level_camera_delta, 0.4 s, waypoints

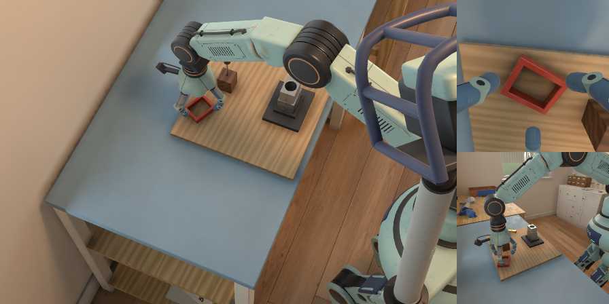R -104 1556 948, 1 100 -1, 74 0 67, 75, tips 0 -46 147, 40 23 147, -39 23 147. Base. Camera 2392, -2 89 46, 100 2 0

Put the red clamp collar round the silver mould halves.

R500503500501501501501t500500500i500500500m500500500
